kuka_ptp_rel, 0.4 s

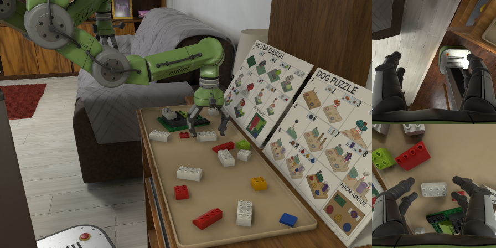R joints 8 -9 46 61 139 121 -22, 487 -255 46, -1 0 -100, -89 46 1, 75, tips 18 -46 147, 18 45 147, -18 46 147, -18 -46 147. L joints 22 -37 82 71 65 -154 133, 392 321 190, 0 0 -100, 0 -100 0, 126, tips 18 74 147, 18 -74 147, -18 -74 147, -18 74 147. Torso joints 748. Base. Camera -147 -1058 523, 52 75 -41, 83 -56 0

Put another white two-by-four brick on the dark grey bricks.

R: PTP_REL {A1 -0.09, A2 0.59, A3 -1.43, A4 -0.34, A5 1.01, A6 -1.79, A7 1.11}
R: GRIP(75.9)
L: PTP_REL {A1 0.00, A2 0.05, A3 -0.02, A4 -0.04, A5 0.00, A6 0.00, A7 -0.01}
